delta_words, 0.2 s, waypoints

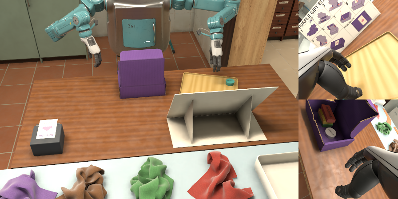R -288 879 1395, -15 97 21, 58 26 -77, 50, tips 15 14 124, 22 79 125, 4 79 125. L 337 918 1400, 0 100 0, -10 0 99, 57, tips 15 -11 124, 21 -83 126, 4 -83 125. Base. Camera 1866, 0 63 77, 100 0 0

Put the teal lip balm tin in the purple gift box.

R right 0 open 1t500500500i500500500m500500500 L right 51 down 11 near 11 ccw 1 open 1t501501500i500500500m500500500 B500500500
